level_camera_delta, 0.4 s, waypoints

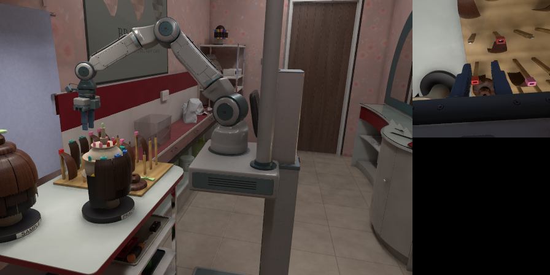R -480 302 1218, -5 100 1, 25 1 97, 29. Base. Camera 1355, 0 27 96, 100 -2 0

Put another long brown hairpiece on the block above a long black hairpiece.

R393552575501500503500 B500500500
